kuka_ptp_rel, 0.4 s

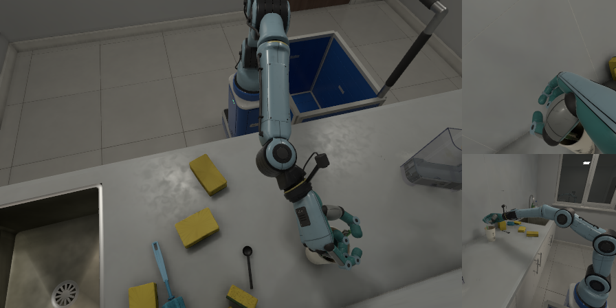R joints -74 7 54 43 80 36 -13, 317 882 184, -81 47 -36, 51 86 -1, 8, tips 21 37 128, 21 75 130, 7 51 86, -12 48 75, -25 46 68. Camera 628 914 756, -15 -49 -86, -97 26 2

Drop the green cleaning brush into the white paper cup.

PTP_REL {A1 1.40, A2 -1.85, A3 -3.35, A4 2.04, A5 -4.05, A6 2.49, A7 4.58}
GRIP(27.8)
SET_thumb({thumb_x -1.1, thumb_y -15.2, thumb_z -0.5})
SET_index({index_x -1.2, index_y 14.0, index_z 0.1})
SET_middle({middle_x 0.3, middle_y -0.2, middle_z 1.5})
SET_ring({ring_x 0.1, ring_y -0.2, ring_z 1.9})
SET_little({little_x -0.4, little_y 1.2, little_z 2.3})
